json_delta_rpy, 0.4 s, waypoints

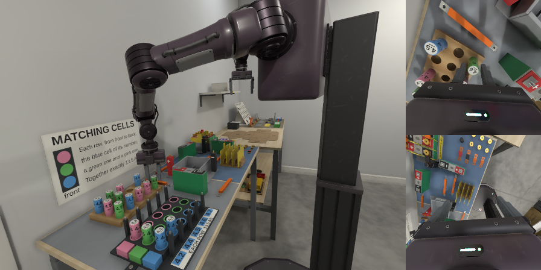R 381 -320 404, 0 0 -100, -82 -57 0, 110. L 523 261 66, -1 0 -100, -74 -68 0, 35. Base. Camera -94 710 407, 59 -78 -22, -80 -59 -5

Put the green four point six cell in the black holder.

{"right": {"position": {"x": -0.2, "y": -0.1, "z": 0.0}}, "left": {"position": {"x": -0.6, "y": -0.2, "z": -11.1}, "rotation": {"roll": 0.1, "pitch": -0.1, "yaw": 0.0}, "grip": 0.00}, "base": {"forward": 0.0, "left": -0.1, "turn_left": 0.0}}
